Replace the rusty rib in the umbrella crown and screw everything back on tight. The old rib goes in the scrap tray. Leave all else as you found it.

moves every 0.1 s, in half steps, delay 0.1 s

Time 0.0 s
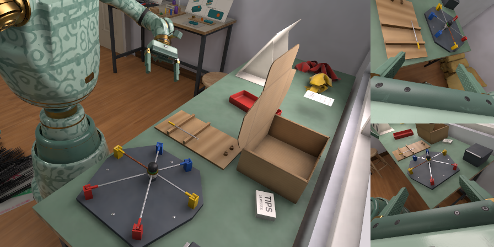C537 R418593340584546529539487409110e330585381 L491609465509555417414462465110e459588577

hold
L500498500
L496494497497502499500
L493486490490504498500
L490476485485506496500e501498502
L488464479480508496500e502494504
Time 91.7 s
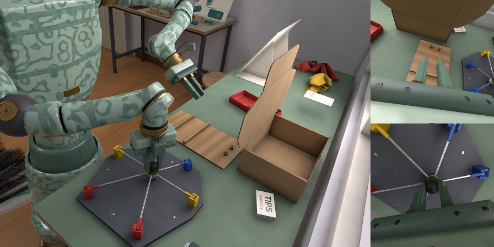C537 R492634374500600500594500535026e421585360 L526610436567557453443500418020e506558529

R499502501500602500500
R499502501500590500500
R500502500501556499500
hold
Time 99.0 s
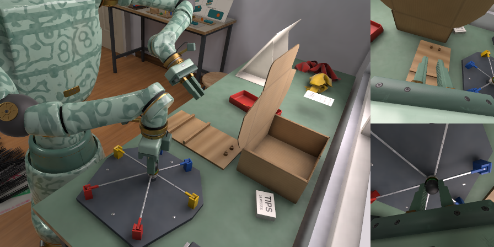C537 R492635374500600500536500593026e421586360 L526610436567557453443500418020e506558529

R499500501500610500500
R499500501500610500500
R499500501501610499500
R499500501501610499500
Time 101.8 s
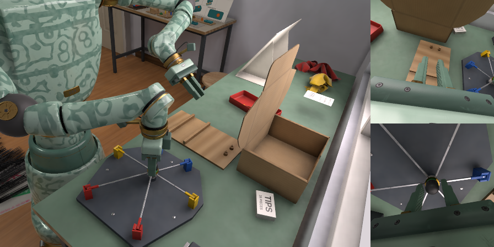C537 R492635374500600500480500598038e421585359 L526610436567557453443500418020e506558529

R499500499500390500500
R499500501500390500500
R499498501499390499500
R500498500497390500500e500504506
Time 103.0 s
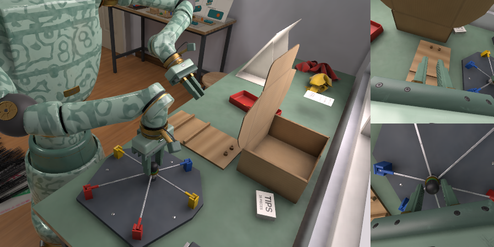C537 R492635374500600500449500414038e421585359 L526610436567557453443500418020e506558529

R499500501499390501500
R500498500499390501500
R500498500500394500500
R499498501500408500500
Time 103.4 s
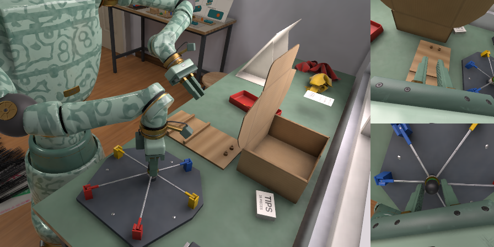C537 R492635374500600500529500404038e421585359 L526610436567557453443500418020e506558529

R499500501500428500500
R499500501500460500500
hold
R500498500
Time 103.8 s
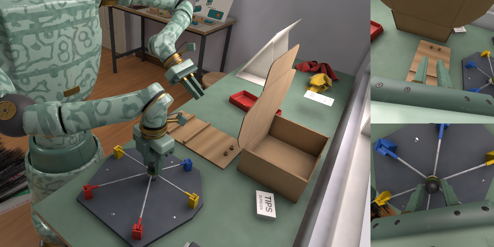C537 R492635374500600500574500433038e421585359 L526610436567557453443500418020e506558529

R500498500500500500500
hold
R499500501500500500462
hold
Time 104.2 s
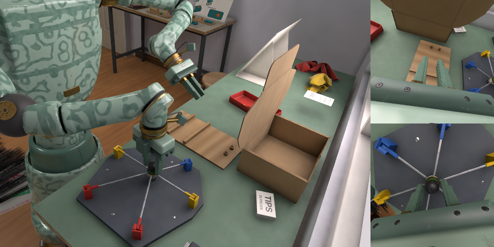C537 R492635374500600500574500433038e421585359 L526610436567557453443500418020e506558529

hold
hold
R500498500500506500500
R500498500500528500500
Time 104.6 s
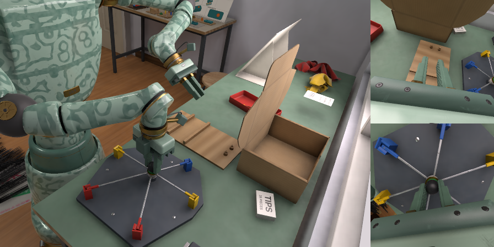C537 R492635374500600500573500432025e421585359 L526610436567557453443500418020e506558529

R500498500500556500500
R500498500501584499500
R500500500501602499500
R500500500501608499500
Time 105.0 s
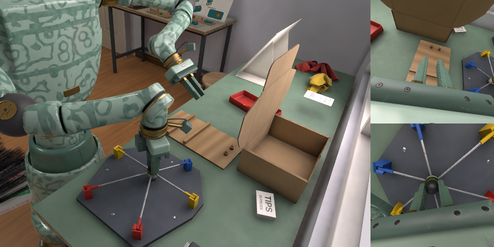C537 R492635374500600500533500406025e422585359 L526610436567557453443500418020e506558529

R500500500500608500500e499506504
R500500500500610500500
R499500501499610499500
R499500501499610499500
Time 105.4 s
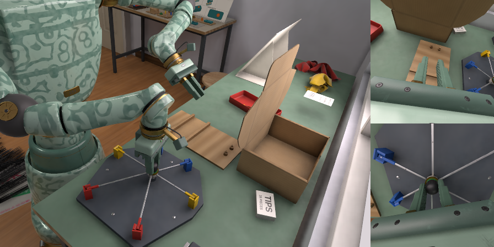C537 R492635374500600500444500417025e421585359 L526610436567557453443500418020e506559529

R500500500501610499500
R500500500501610499500
R500500500501610499500
R500500500500610500500
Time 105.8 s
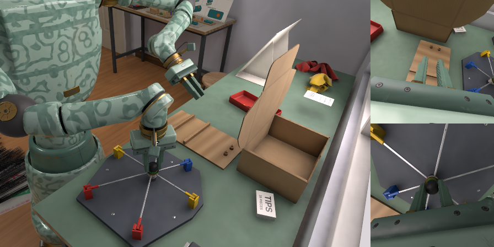C537 R492635374500600500401500485025e421585359 L526610436567557453443500418020e506559529

R500500500500610500500
R500500500501610499500
R500500500501610499500
R500500500501610499500
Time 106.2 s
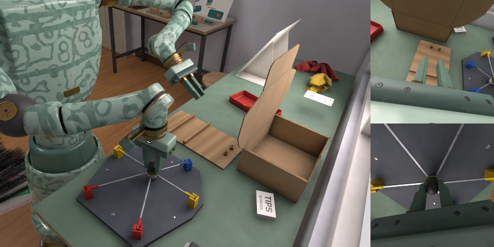C537 R492635374500600500417500555025e421585359 L526610436567557453443500418020e506559529

R500500500500610500500e498506506
R500500500500610500500
R500500500500610500500
R500500500501610499500
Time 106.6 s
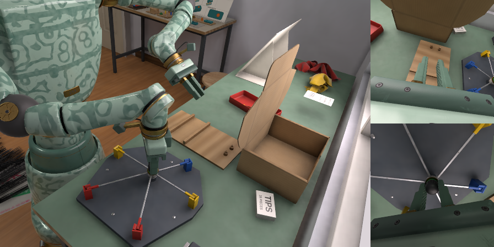C537 R492635374500600500495500600025e422586360 L526610436567557453443500418020e506559529

R500500500500610497500
R500500500500610497500
R500500500501610499500
R500500500501610499500
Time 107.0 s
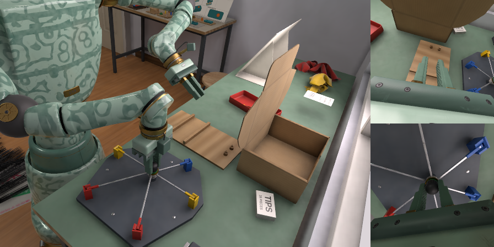C537 R492635374500600500563500578025e421586360 L526610436567557453443500418020e506559529

R500500500500610500500
R500500500500610500500
R500500500501608499500
R500500500500592497500
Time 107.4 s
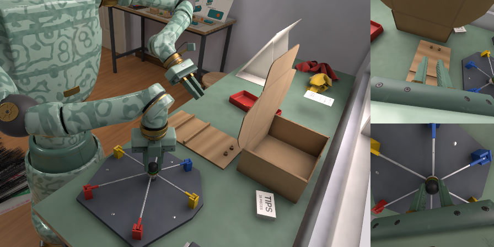C537 R492635374500600500600500506025e422586360 L526610436567557453443500418020e506559529

R500500500499572499500
R500500500500542500500
hold
hold
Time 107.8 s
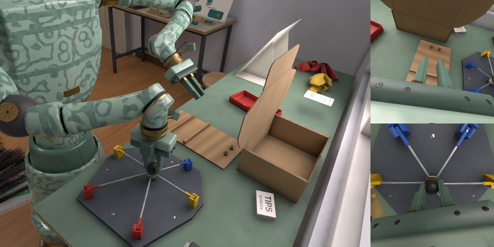C537 R492635374500600500593500462025e421586361 L526610436567557453443500418020e506559529

R500500500499500499513
hold
hold
hold
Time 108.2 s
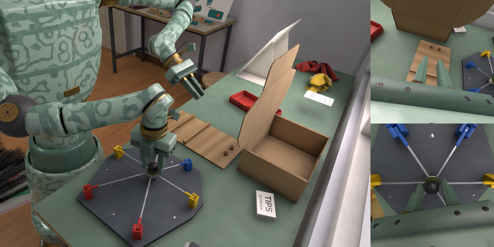C537 R492635374500600500593500462038e421586361 L526610436567557453443500418020e506559529

R497498500500494500500
R499498501500472500500
R499500501500444500500
R500500500500418500500
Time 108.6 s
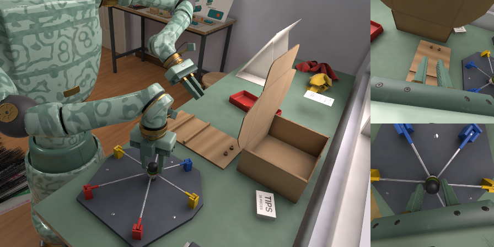C537 R492635374500600500599500483038e421586360 L526610436567557453443500418020e506559529

R499498499500400500500
R499498499499392501500
R500498500499390501500
R499498501499390501500
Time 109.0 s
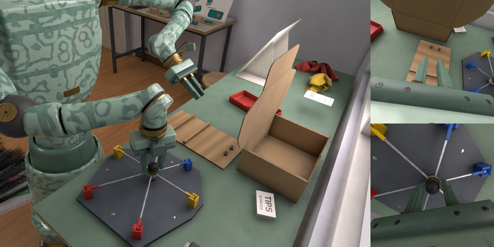C537 R492635374500600500581500558038e421586360 L526610436567557453443500418020e506559529

R499498501500390500500
R500500500500390500500
R500500500499390501500
R500498500499390501500
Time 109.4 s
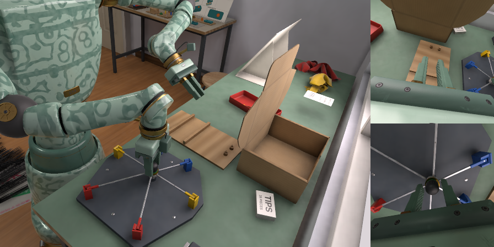C537 R492635374500600500511500599038e421586360 L526610436567557453443500418020e506559529

R500498500500390500500
R499500499500390500500
R497500500499390501500
R499498501497390500500
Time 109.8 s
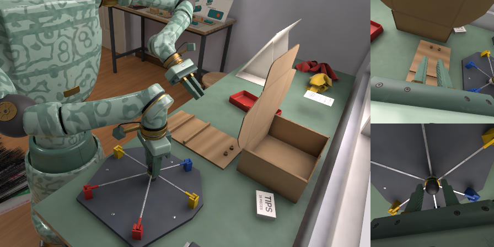C537 R492635374500600500434500575038e421585359 L526610436567557453443500418020e506559529

R500498500500390500500
R500500500500390500500
R500500500500390500500
R499500501499390501500
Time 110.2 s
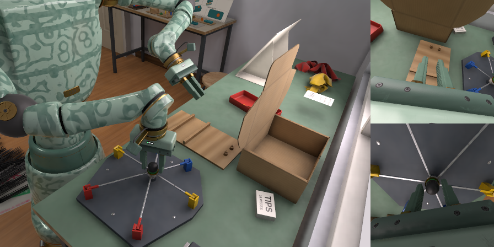C537 R492635374500600500400500501038e421585359 L526610436567557453443500418020e506559529

R499498501500390500500
R499498501500390500500
R499498499500390500500
R500498500500390500500
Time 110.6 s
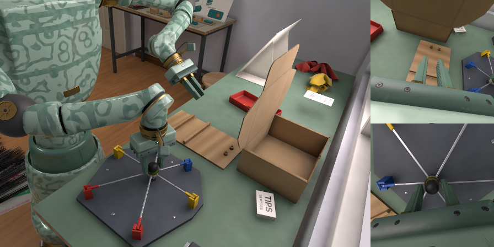C537 R492635374500600500425500434038e421585359 L526610436567557453443500418020e506559529

R500500500499390499500
R499500501499390499500
R499498501499390501500
R500498500499390501500
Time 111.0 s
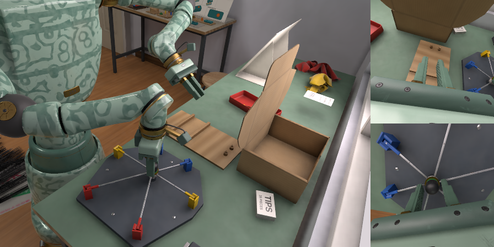C537 R492635374500600500498500400038e421585359 L526610436567557453443500418020e506559529

R500498500500394500500e499504504
R499500499500408500500
R499500501500430500500
R499500501500460500500
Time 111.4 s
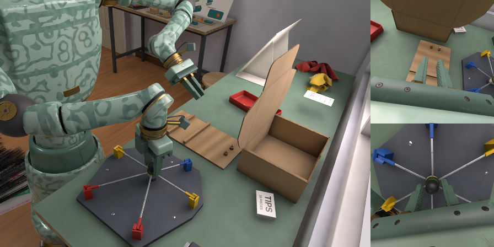C537 R492635374500600500566500425038e421585359 L526610436567557453443500418020e506558529

hold
hold
hold
R500498500500500500462
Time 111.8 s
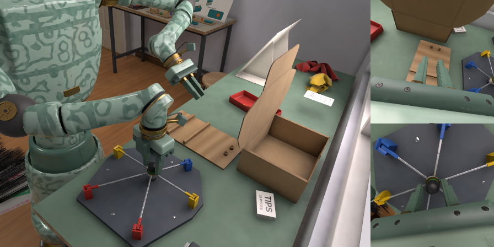C537 R492635374500600500574500433038e421585359 L526610436567557453443500418020e506558529

hold
hold
hold
R500498500500516500500
R500498500500540500500
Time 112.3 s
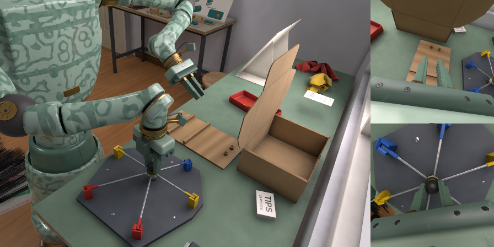C537 R492635374500600500573500431025e421585359 L526610436567557453443500418020e506558529

R500498500499566499500
R500498500499588499500
R499498499501600499500
R499498499501604499500
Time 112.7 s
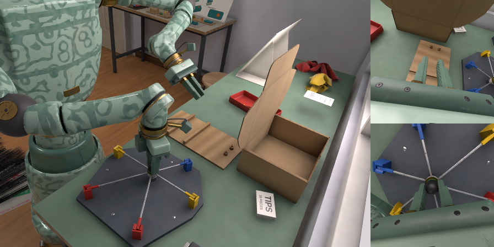C537 R492635374500600500535500407025e422585359 L526610436567557453443500418020e506558529

R500500500500604500500
R500500500500604500500
R500498500499604499500
R499498499500606500500
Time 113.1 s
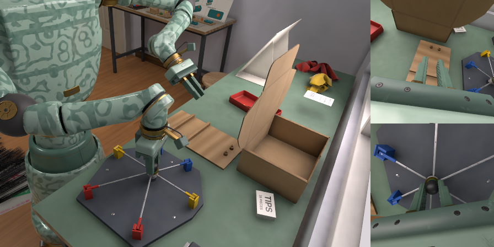C537 R492635374500600500450500413025e421585359 L526610436567557453443500418020e506558529

R499500499500606500500
R500500500500604500500
R499500501500604500500e499506504
R499500501500606500500
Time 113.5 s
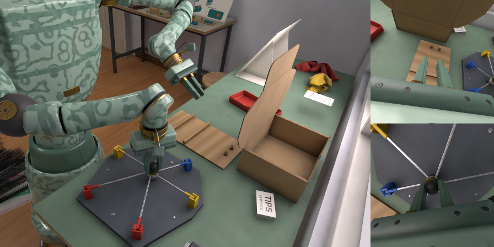C537 R492635374500600500403500474025e421585360 L526610436567557453443500418020e506558529

R499500501501606499500
R500500500501606499500
R500500500500598500500
R500500500500582500500
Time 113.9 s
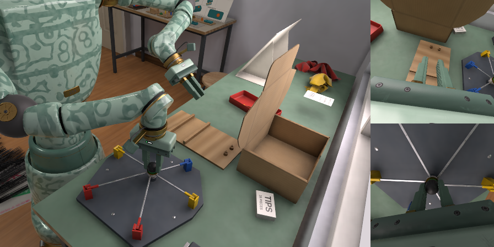C537 R492635374500600500413500549025e421586360 L526610436567557453443500418020e506559529

R500498500500566500500
R499498499500554500500
R499498499500550500500
R500500500501556499500
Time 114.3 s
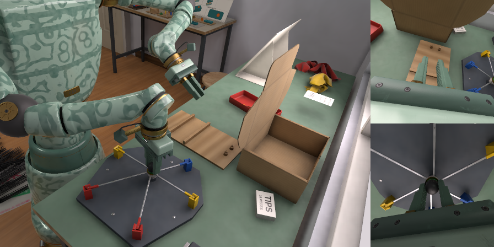C537 R492635374500600500444500583026e421585360 L526610436567557453443500418020e506559529

R500500500501548499500
R500500500500526500500
hold
hold
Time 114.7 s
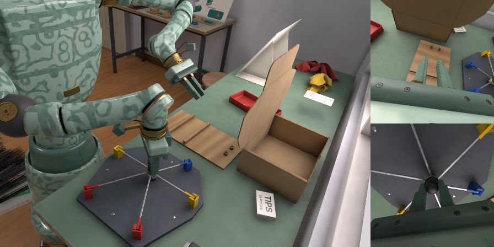C537 R492635374500600501467500594026e421586360 L526610436567557453443500418020e506558529

R497500500499502499518
hold
hold
R500498500
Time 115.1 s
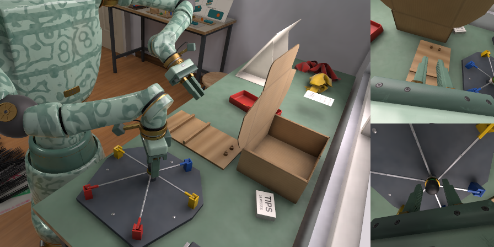C537 R492635374500600500467500595044e421586359 L526610436567557453443500418020e506559529

hold
R500492500499498501500
R500484500496492502500
R499472499492484501500
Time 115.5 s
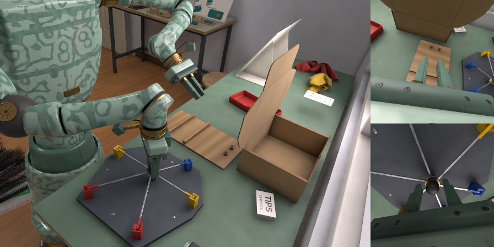C537 R492635374500600499467501594044e421585360 L526610436567557453443500418020e506559529

R497462497487478502500
R494458492485474502500
R489460488482470503500
R482470481480468504500
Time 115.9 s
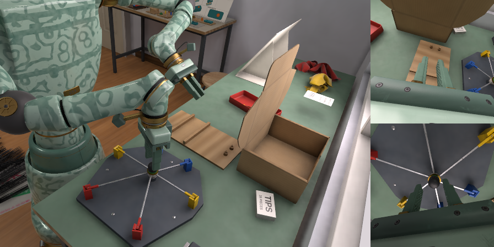C537 R492627373500600491453508588044e423582358 L526610436567557453443500418020e506558529

R479480479480466504500
R474488475480466504500e481506483
R473490473482468503500
R473492473482468503500
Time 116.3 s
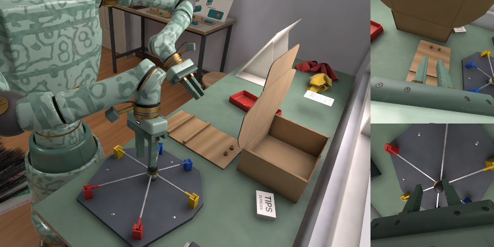C537 R487622368502597476432519571044e420581354 L526610436567557453443500418020e506558529

R473492473480468504500
R474492472480468504500
R474492475480468504500
R474490475480468504500
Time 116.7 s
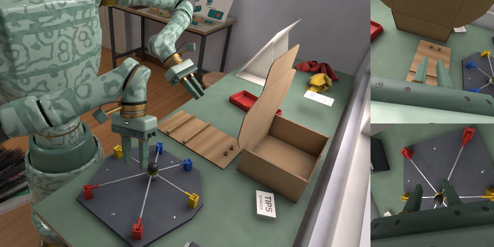C537 R481621361509592462415527545044e413582347 L526610436567557453443500418020e506558529

R474492475482468503500
R476492473482468503500
R476490473480468504500
R474490475480468504500
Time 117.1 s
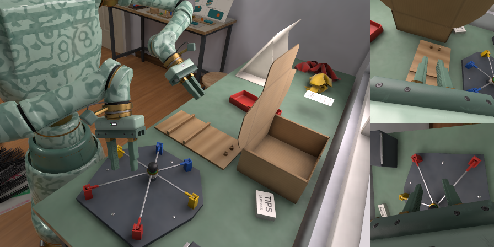C537 R476619356517587453407530522044e407583343 L526610436567557453443500418020e506558529

R476492476482468503500
R476492476482470503500
R476490476482468503500
R476490476480468504500
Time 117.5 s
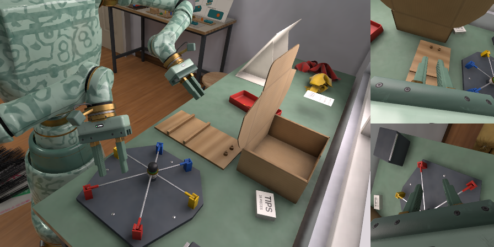C537 R471617351527580446404529495044e398583338 L526610436567557453443500418020e506558529

R476490476480468504500
R476490476482468503500
R475490477482468503500
R475490477482468503500
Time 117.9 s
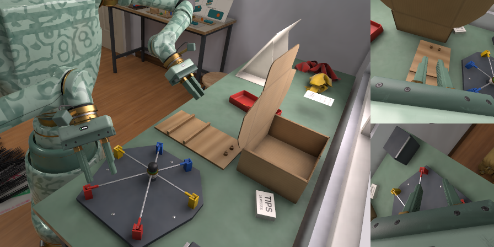C537 R465615345541572443409523464044e385579330 L526610436567557453443500418020e506558529

R477490477482468503500
R477490477482468503500
R476492479482468503500
R475492480480466504500
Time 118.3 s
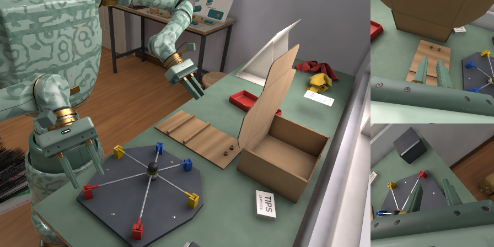C537 R461613340551566445419516443044e375575326 L526610436567557453443500418020e506558529

R475490480482468503500
R479490481483472501500
R482492484485474502500
R487496491490482502500
